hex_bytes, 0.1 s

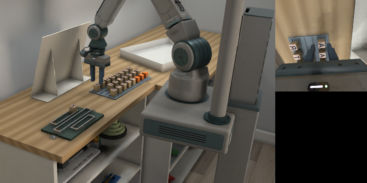R -148 645 1576, 0 100 0, -86 0 52, 34. Base. Camera 1505, 2 40 92, 100 -5 0

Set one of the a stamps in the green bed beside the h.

7FF7FD855800800800B15800800800
